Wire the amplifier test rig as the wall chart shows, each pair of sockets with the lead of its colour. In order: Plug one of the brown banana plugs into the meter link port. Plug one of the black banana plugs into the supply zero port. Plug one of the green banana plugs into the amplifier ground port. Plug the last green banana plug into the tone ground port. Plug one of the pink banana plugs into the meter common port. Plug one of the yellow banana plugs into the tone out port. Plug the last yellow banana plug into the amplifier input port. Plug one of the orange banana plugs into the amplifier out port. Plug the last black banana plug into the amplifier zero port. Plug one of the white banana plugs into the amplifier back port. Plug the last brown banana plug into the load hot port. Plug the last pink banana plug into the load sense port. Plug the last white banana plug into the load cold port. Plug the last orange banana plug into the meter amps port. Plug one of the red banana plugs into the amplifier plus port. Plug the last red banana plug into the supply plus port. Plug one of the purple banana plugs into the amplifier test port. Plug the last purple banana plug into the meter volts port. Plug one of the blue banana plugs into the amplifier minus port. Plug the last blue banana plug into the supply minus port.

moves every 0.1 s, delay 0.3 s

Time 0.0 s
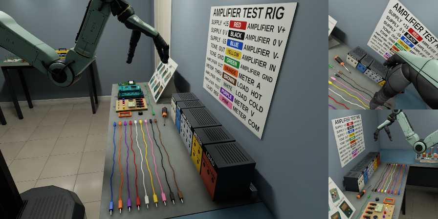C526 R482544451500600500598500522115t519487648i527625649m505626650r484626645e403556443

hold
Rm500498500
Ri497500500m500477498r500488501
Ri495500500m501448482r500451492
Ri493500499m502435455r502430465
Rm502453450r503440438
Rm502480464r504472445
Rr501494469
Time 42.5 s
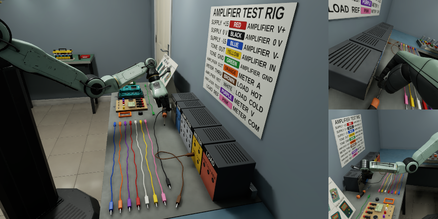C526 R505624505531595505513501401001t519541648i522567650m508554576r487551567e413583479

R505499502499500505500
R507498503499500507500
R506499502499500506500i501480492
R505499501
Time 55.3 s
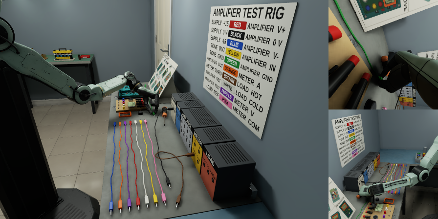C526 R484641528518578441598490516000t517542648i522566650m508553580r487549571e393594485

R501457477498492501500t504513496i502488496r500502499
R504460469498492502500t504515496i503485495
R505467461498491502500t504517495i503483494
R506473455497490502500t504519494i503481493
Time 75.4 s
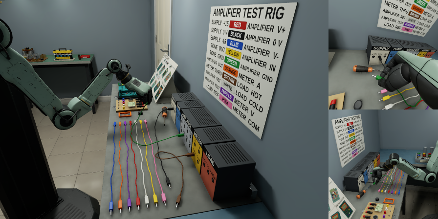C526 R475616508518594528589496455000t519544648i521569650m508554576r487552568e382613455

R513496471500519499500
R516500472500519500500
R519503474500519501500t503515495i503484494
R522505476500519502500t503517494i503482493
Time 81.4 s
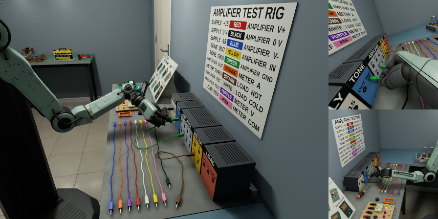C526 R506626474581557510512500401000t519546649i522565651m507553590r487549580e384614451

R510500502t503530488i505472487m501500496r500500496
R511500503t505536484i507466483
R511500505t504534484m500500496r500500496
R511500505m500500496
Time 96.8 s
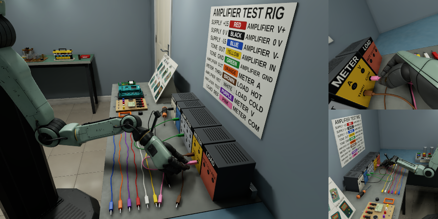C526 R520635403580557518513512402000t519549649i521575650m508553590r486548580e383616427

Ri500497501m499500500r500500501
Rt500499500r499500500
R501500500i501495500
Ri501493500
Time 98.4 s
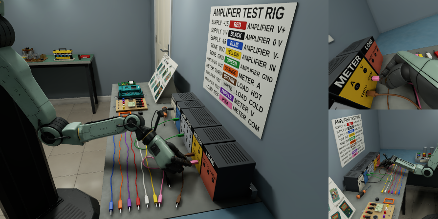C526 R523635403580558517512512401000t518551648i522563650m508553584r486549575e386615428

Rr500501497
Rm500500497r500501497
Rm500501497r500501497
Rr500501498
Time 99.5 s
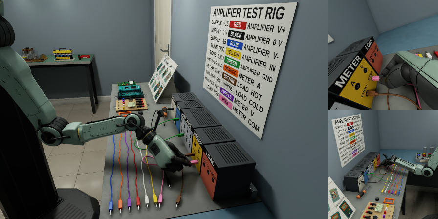C526 R523634404580558517512512401000t518551648i522563651m508554576r486552567e387615428

R498498499t502486502i499513500m500500506r500499506
R496496498500499500500t500494501i499506500
R493487499499495502500t500499500i500501500
R490477502498490505500t500502500i500498501
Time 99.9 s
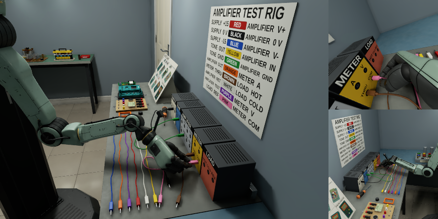C526 R523634404580557518513512402001t519542648i521571650m508553586r486550576e385615428

R486471508496485506500
R483472515495483506500i500498500
R481476522495483507500
R481479526494483507500
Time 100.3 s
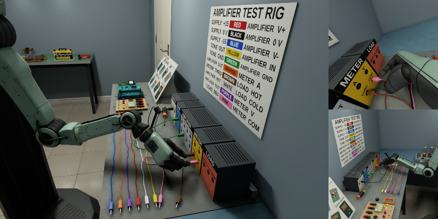C526 R520629404577560523520511403009t520536649i521576650m508552590r486548580e384616427

R481482529494482506500
R480485532494482506500
R479488535493483505500
R479490538493483505500
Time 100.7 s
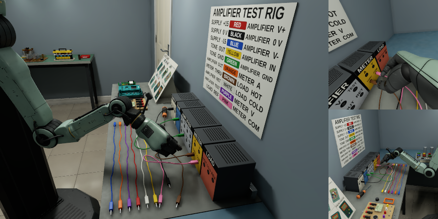C526 R512619411565568534540507409007t520537649i521574650m508552590r486548580e381617426

R479492540494482505500
R480494541493482505500
R480497542493482505500
R479498542493482505500
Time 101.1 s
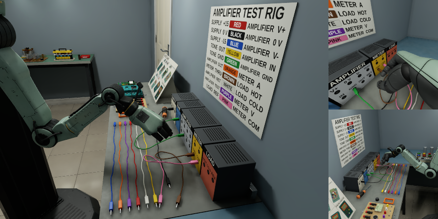C526 R501613428547578541564502423007t520538649i521574650m508552590r486548580e379617428

R479500544494482504500
R480502545494483504500
R480505544493483504500
R480507544493482504500
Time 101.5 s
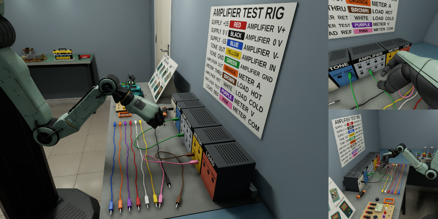C526 R491611446530585542582499443007t520538649i521574650m508552590r486548580e379618431

R481509543493482504500
R482511543493483504500
R482515541493483503500
R484518538493482503500
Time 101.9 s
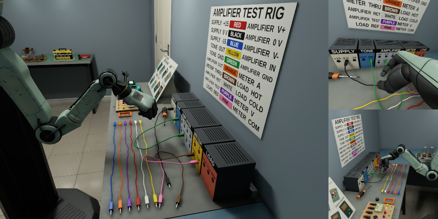C526 R482613463517590539593499464007t520538649i521574650m508552590r486548580e378618435

R486521534493482503500
R489523528494484502500
R493523519495487500500
R496519509496490500500
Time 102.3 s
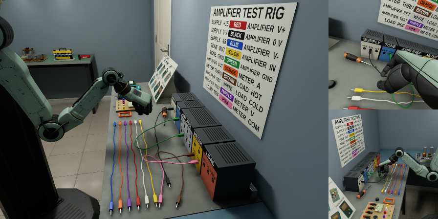C526 R472620483501596529600501493007t520538649i521574650m508552590r486548580e377617439

R498510503
hold
hold
hold
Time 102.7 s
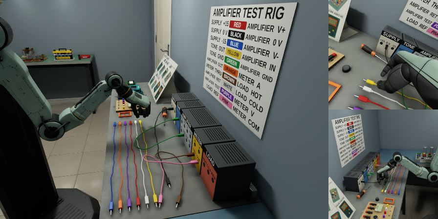C526 R469629492494598520599503513007t520538649i521574650m508552590r486548580e376618440

hold
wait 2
R499508507500499500500t500501500i500499500
R498517515
R498519515
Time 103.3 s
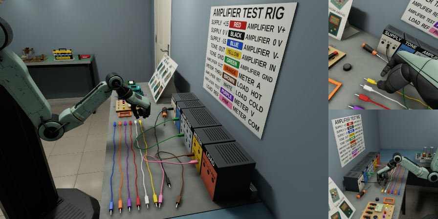C526 R469630492494598520599503514007t520538649i521574650m508552590r486548580e376618440

R498517511500499499500
R499515505
R499513501
R500508500
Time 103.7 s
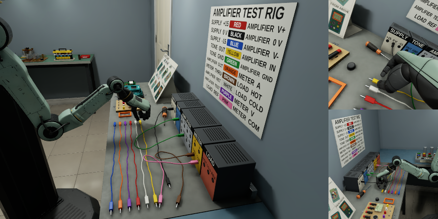C526 R468636497494598520599503515005t520538649i521574650m508552590r486548580e374618441

Rt499500500
hold
Rt499503499i500499500
R500502500t499506499i500496500
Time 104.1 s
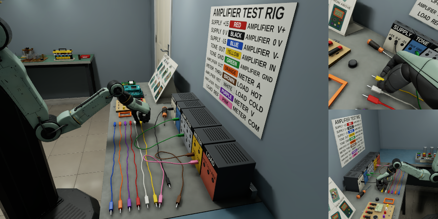C526 R468641498495598520599502516005t520538649i521573650m508552590r486548580e372618440

Rt500506500
R499502500500500501500i500495500
Rt501501499i501497499r500500499
Rt501508497i502489497m500500497r500500497
Rt502515494i503483493m500499496r500500496
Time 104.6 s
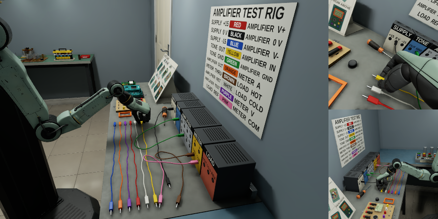C526 R468641498495598520599502516000t519542649i521571650m508552590r486548580e372618440

Rt502518494i503481493
Rt502518494m500500496r500500496
Rm500500496
Rm500500496r500500497
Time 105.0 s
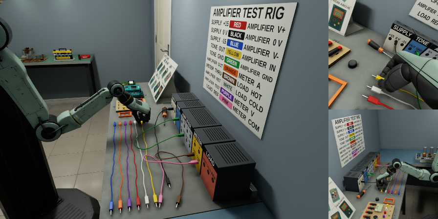C526 R468641498495598520599502516000t519543648i522569650m508552587r486548578e372618440

Rm500500496r500501497
hold
R499499501m500500496r500501497
R498486505500501500500
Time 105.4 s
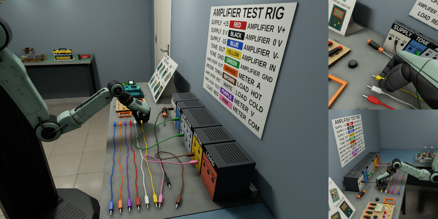C526 R468641498494598520599502516000t519544648i522569650m508552583r486548574e372618440

R497473512501503500500t502515495i502485494m500501497r500501497
R494473526503507499500t502513496i502487495
R492480536504511498500t502511497i502489496r500501498
R496485526504514498500t502513496i502487496m500501499r500502499
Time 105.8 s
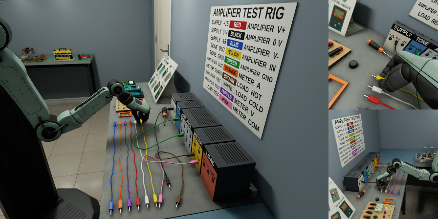C526 R467639499494598520599503515000t519544648i522569650m509552578r486550570e373618441

R502487509504517497500t502515495i502485495
R506488497504518497500t503517494i503483494
R509488491504518497500t503518494i503482493
R510489487504518497500
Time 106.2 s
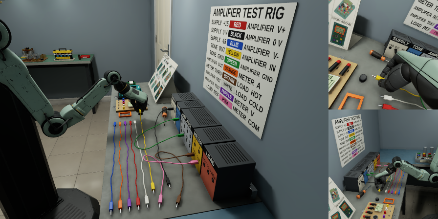C526 R465629511501597526600500499000t519543648i522569650m509553576r486551568e375617447

R510489485503518497500
R511490484502519497500
R512490483502519497500t503516495i503484494
R512491483502518497500t503518494i503482493
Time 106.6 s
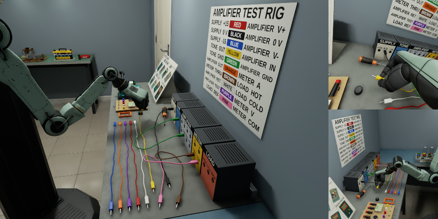C526 R469624509511595530597496475000t519544648i522569650m509554576r486552567e375617448

R512491483502518498500
R512492484502519498500t502515495i502485495
R513493485502519499500t503517494i503483494
R513494486501519500500t503518494i503482493
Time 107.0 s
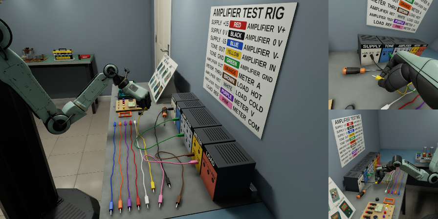C526 R474620501524593529586494449000t519544648i522569650m509554576r486552567e377616450

R514495486501519501500
R515497487501519501500t503516495i503484494
R516498488501519502500t503518494i503483494
R516500489500518504500t503516494i503484494
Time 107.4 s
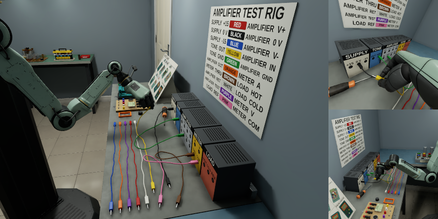C526 R481616493534591523564495424000t519544648i522569650m509554576r486552567e383613455

R517501490500518505500t503514495i502486495
R519503491501518505500t503516495i503484494
R520505492501518505500t503518494i503482493
R521509494500515504500
